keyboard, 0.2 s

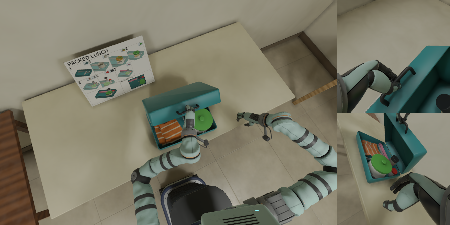R 425 872 248, 1 100 -1, -78 1 62, 30, tips 13 18 105, 17 60 106, 3 61 106. L 127 760 271, -2 69 72, 2 72 -69, 0, tips 14 -32 104, 17 -43 104, 4 -39 104. Base. Camera 1823, 5 95 32, 100 -5 0

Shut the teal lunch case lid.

R> x1 L> d12 f26 s30 k2 e4 thumb -1 0 0
